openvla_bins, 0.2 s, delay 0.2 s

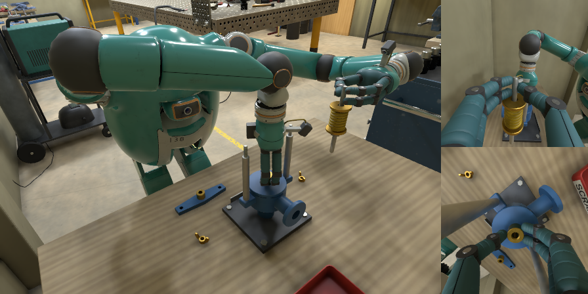R 106 61 611, 6 82 57, 0 57 -82, 23, tips 0 -20 145, 12 20 147, -12 20 147. L 260 -111 558, -82 37 -43, -56 -44 70, 5, tips 0 12 145, 12 -10 146, -12 -10 147. Base. Camera 536, -6 -82 -56

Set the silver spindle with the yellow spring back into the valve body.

112 106 138 128 128 128 60 128 129 128 128 126 128 128 126 128 125 129 126 128 128 128 0 128 128 128 128 128 128 128 128 128 128 128 128
